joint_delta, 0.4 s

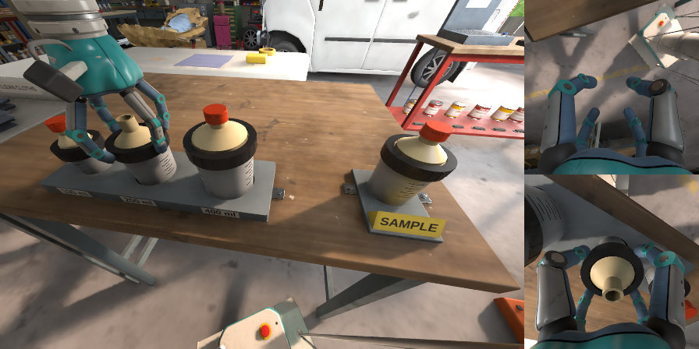R joints 83 7 -75 69 -98 85 -146, 435 69 94, -1 1 -100, 73 68 0, 80, tips 0 -46 123, 47 0 123, 0 48 123, -47 0 123. L joints 78 96 -74 126 -78 82 -44, 350 380 217, 0 0 -100, 0 -100 0, 58, tips 0 35 123, 35 0 123, 0 -36 123, -36 0 123. Torso joints 506. Base. Head -21 46. Camera 151 -29 250, 65 -25 -72, -36 -93 0

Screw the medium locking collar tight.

R498499499499499498500481t500532491i452500482m500453482r546500482 L500500500500500500500501t500500500i500500500m500500500r500500500 B500500500
